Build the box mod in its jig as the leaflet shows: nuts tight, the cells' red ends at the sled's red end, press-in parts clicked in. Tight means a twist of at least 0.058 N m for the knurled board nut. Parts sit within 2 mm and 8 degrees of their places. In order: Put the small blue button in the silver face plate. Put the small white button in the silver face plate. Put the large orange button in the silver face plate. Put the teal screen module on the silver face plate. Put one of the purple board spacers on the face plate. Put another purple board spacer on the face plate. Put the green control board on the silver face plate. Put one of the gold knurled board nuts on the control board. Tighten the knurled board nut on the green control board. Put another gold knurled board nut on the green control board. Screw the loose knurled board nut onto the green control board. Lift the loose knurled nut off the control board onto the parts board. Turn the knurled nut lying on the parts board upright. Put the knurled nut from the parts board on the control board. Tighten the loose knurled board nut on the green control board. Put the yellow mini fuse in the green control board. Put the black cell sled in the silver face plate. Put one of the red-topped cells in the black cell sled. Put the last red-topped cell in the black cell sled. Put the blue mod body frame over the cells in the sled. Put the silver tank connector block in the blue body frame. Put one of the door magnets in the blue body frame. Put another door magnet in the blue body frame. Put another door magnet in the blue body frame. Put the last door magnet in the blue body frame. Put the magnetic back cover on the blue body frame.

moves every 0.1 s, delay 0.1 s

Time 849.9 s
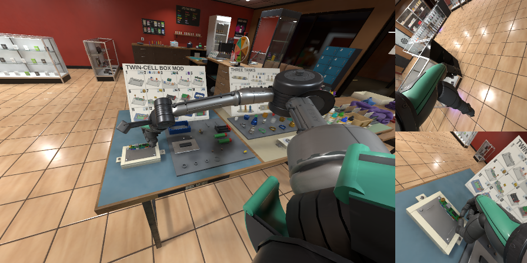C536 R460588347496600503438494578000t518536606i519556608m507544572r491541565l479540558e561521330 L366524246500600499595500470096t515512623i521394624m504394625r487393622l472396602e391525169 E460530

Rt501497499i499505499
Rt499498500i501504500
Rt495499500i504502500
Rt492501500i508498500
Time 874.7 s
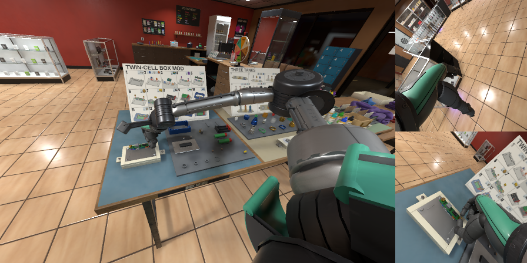C536 R460588347496600503438495578004t519534606i518559608m507544573r490540565l479540558e561521330 L365524246500600499595500470096t515512623i521394624m504394625r487393622l472396602e391525169 E460530

Rt490501500i509497500
Rt492502500i506496500
Rt497503500i501495499
Rt502506499i497493498
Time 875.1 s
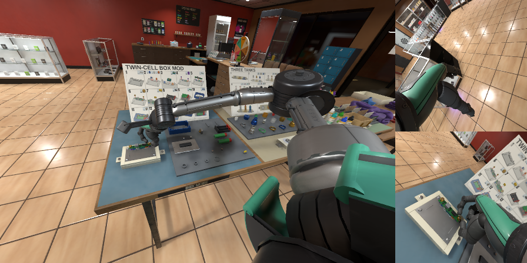C536 R460588347496600504438494578001t509535606i528557609m507544573r490540565l479540558e561521330 L366524246500600499595500470096t515512623i521394624m504394625r487393622l472396602e391525169 E460530

Rt505507499i495492498
Rt505504499
Ri497496498
Rt505503498
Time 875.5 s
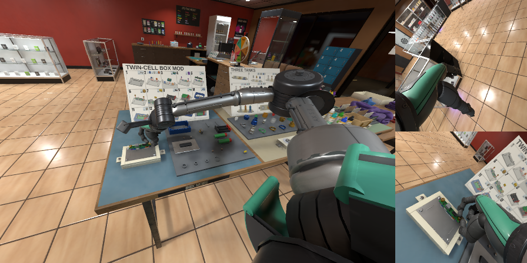C536 R460588347496600504438494578000t511538607i525553609m507544573r490540565l479540558e561521330 L366524246500600499595500470096t515512623i521394624m504394625r487393622l472396602e391525169 E460530

Rt505503498i497497497
Rt506503498i497497497
Ri496497497
Rt506504497
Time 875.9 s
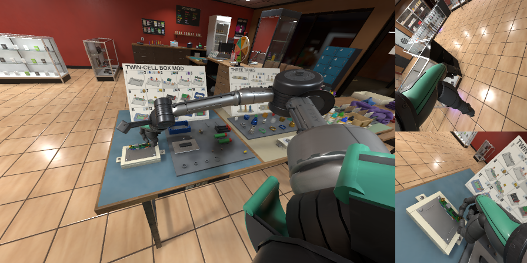C536 R460588347496600503438495578000t514537607i521555609m507544573r490540565l479540558e561521330 L366524246500600499595500470096t515512623i521394624m504394625r487393622l472396602e391525169 E460530

hold
Rt505504498
Rt503499500i499500500
Rt503498500i499503500
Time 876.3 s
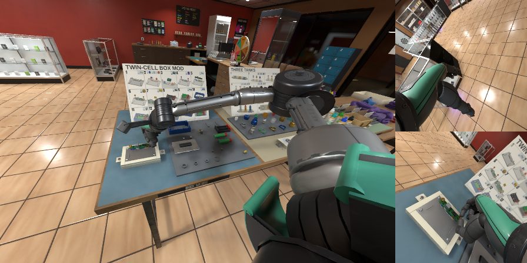C536 R460588347496600503438495578000t518536606i519556608m507544573r490540565l479540558e561521330 L366524246500600499595500470096t515512623i521394624m504394625r487393622l472396602e391525169 E460530

Rt502497500i499504500
Rt498497500i501503500
Rt493499500i505501500
Rt490501500i508498500
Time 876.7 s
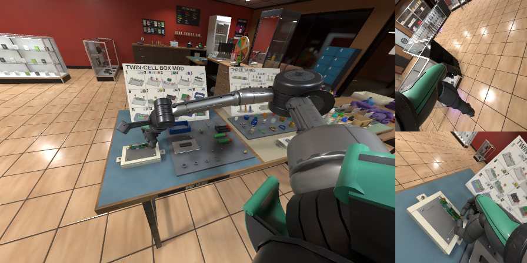C536 R460588347496600503438495578004t518533606i519559608m507544573r490540565l479540558e561521330 L366524246500600499595500470096t515512623i521394624m504394625r487393622l472396602e391525169 E460530

Rt491502500i508497500
Rt496503500i504496500
Rt501505499i499494498
Rt504507499i496493498
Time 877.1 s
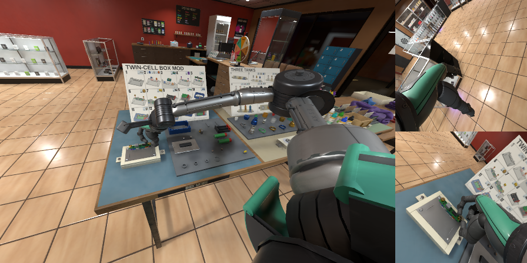C536 R460588347496600503438495578000t509536606i527555608m507544573r490540565l479540558e561521330 L365524246500600499595500470096t515512623i521394624m504394625r487393622l472396602e391525169 E460530

Rt505505499i496494498
hold
Rt505503498i497496498
Rt505503498
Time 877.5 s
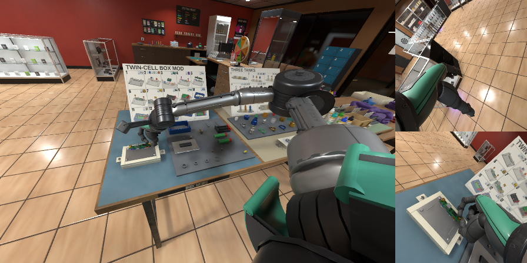C536 R460588347495600504438494578000t511538607i525553608m507544573r490540565l479540558e561521330 L366524246500600499595500470096t515512623i521394624m504394625r487393622l472396602e391525169 E460530

Rt505503498i496497498
Rt505504497
Rt506504497i497496497
Ri498496497
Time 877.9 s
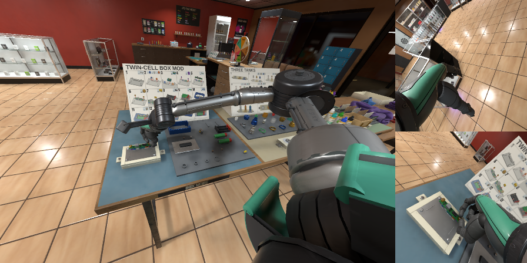C536 R460588347496600504438494578000t516536606i521555609m507544573r490540565l479540558e561521330 L366524246500600499595500470096t515512623i521394624m504394625r487393622l472396602e391525169 E460530

Rt504504498
Rt502500500i498500500
Rt502499500i499502500
Rt502497500i499505500
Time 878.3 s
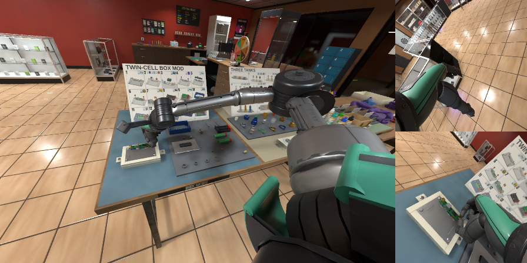C536 R460588347496600503438495578000t518536606i519556608m507544573r490540565l479540558e561521330 L366524246500600499595500470096t515512623i521394624m504394625r487393622l472396602e391525169 E460530

Rt500497500
Rt496498500i504502500
Rt492500500i508499500
Rt490502500i509496500
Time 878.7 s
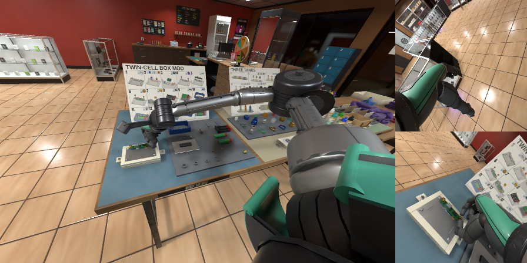C536 R460588347496600503438495578004t517533606i521560608m507544573r490540565l479540558e561521330 L366524246500600499595500470096t515512623i521394624m504394625r487393622l472396602e391525169 E460530

Rt493503500i505496500
Rt498504500i500495499
Rt503506499i496493498
Rt505507498i495492497
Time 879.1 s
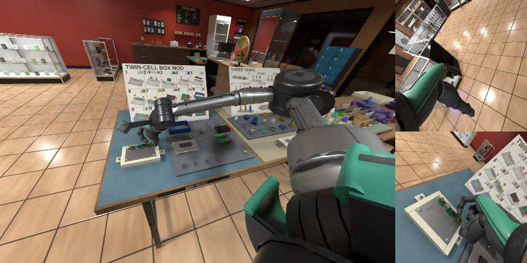C536 R460590349496600503438495579000t510538606i526554608m507544573r490540565l479540558e561523332 L365526249500600499595500470096t515512623i521394624m504394625r487393622l472396602e390527172 E460530

Rt505504499i497495498
hold
Rt505503498
Rt505503498i496496497
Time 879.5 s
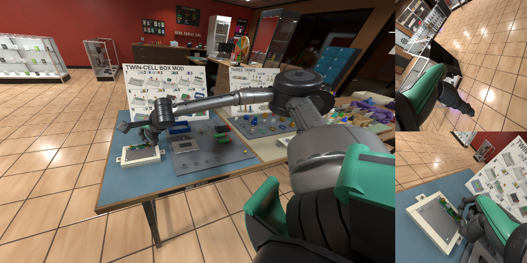C536 R460588347496600503438494578000t512538607i525554609m507544573r490540565l479540558e561521330 L366524246500600499595500470096t515512623i521394624m504394625r487393622l472396602e391525169 E460530

Rt506503498
Ri496496497
Rt506504497
Rt506504497
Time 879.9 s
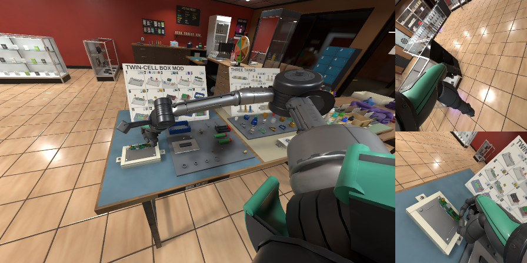C536 R460588347496600503438494578000t515536607i520555609m507544573r490540565l479540558e561521330 L366524246500600499595500470096t515512623i521394624m504394625r487393622l472396602e391525169 E460530

hold
Rt503499500i499501500
Rt503498499i499504499
Rt502497500
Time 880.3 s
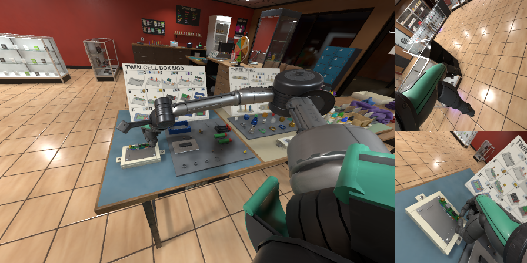C536 R460588347495600503438495578000t519535606i519557608m507544573r490540565l479540558e561521330 L365524246500600499595500470096t515512623i521394624m504394625r487393622l472396602e391525169 E460530

Rt498498500i502503500
Rt493499500i506500500
Rt489501500i508498500
Rt491502500i507497500
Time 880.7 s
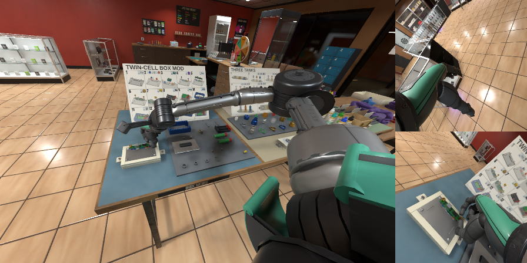C536 R460588347496600503438495578003t515533606i523559608m507544573r490540565l479540558e561521330 L366524246500600499595500470096t515512623i521394624m504394625r487393622l472396602e391525169 E460530

Rt496503500i502496500
Rt501505499i498494499
Rt505507499i496493498
Rt505505499
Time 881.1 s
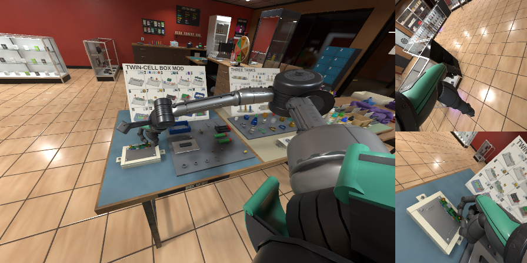C536 R460588347496600503438495578000t510538606i526553607m507544573r490540565l479540558e561521330 L366524246500600499595500470096t515512623i521394624m504394625r487393622l472396602e391525169 E460530

hold
Rt505503499i497496498
Rt505503498i496497498
Rt506503498
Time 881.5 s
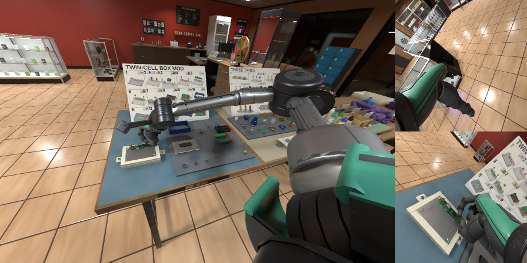C536 R460588347495600504438494578000t512537607i525553608m507544573r490540565l479540558e561521330 L365524246500600499595500470096t515512623i521394624m504394625r487393622l472396602e391525169 E460530

Ri496496497
Rt506504497i497496497
hold
Rt504505498
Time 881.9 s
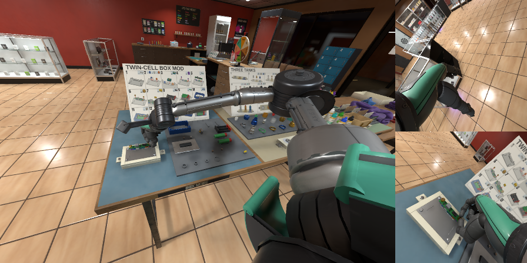C536 R460588347496600503438494578000t517536606i520555609m507544573r490540565l479540558e561521330 L366524246500600499595500470096t515512623i521394624m504394625r487393622l472396602e391525169 E460530

Rt502499500i499500500
Rt502498500i499503500
Rt502497500i499504500
Rt499497500i500504500
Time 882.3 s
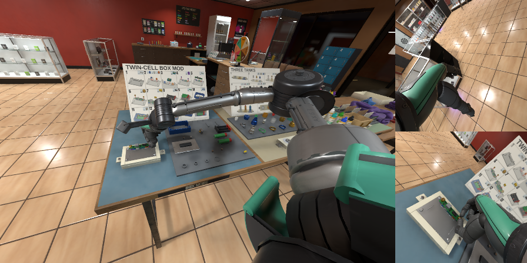C536 R460588347496600503438495578001t519535606i519557608m507544573r490540565l479540558e561521330 L365524246500600499595500470096t515512623i521394624m504394625r487393622l472396602e391525169 E460530

Rt495499500i504502500
Rt491501500i508498500
Rt490502500i508496500
Rt494503500
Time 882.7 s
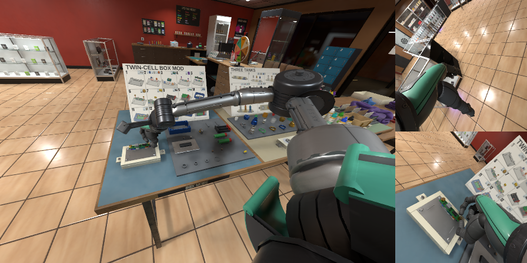C536 R460588347496600503438495578003t513534606i525559609m507544573r490540565l479540558e561521330 L366524246500600499595500470096t515512623i521394624m504394625r487393622l472396602e391525169 E460530

Rt500504499i500495498
Rt504506499i496493498
Rt505506499i495492498
Rt504503500i497495499
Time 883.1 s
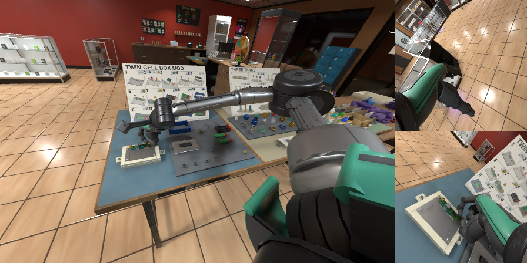C536 R460588347496600504438494578000t511538606i525553608m507544573r490540565l479540558e561521330 L365524246500600499595500470096t515512623i521394624m504394625r487393622l472396602e391525169 E460530

Rt504503499i497496498
Rt505503498
Rt506503498i497497497
Rt506503498i497496497
